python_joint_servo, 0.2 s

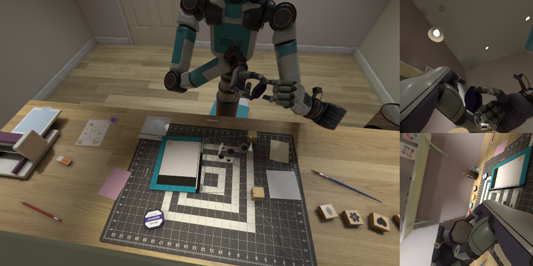R joints 51 7 -69 128 -25 -80 172, 470 173 996, 51 82 25, 82 -39 -42, 32, tips 15 8 123, 15 79 123, 7 33 70, -8 29 64, -17 31 57. L joints 28 24 17 102 129 -78 -32, 471 206 1005, -5 -98 -20, -36 20 -91, 48, tips 15 -4 122, 15 -97 121, 6 -36 87, -8 -32 78, -18 -32 70. Torso joints 266. Camera 970 178 1403, -55 -23 -80, -34 94 -3
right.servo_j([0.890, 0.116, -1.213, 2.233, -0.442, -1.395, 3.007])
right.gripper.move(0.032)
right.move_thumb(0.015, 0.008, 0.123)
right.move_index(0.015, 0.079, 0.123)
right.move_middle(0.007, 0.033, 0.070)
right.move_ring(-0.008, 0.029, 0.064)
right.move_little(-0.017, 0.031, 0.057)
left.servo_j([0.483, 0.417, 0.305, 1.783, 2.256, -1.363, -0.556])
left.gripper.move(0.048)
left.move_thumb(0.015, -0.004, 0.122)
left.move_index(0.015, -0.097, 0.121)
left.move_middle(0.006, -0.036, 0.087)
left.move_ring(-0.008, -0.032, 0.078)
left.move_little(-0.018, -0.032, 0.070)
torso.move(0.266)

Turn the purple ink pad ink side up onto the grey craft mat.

right.gripper.move(0.017)
right.move_thumb(0.015, 0.019, 0.121)
right.move_index(0.016, 0.064, 0.122)
right.move_middle(0.007, 0.032, 0.071)
right.move_ring(-0.008, 0.028, 0.063)
right.move_little(-0.016, 0.031, 0.058)
left.servo_j([0.480, 0.395, 0.283, 1.795, 2.249, -1.355, -0.555])
left.gripper.move(0.042)
left.move_thumb(0.015, -0.007, 0.122)
left.move_index(0.015, -0.092, 0.122)
left.move_little(-0.018, -0.032, 0.071)
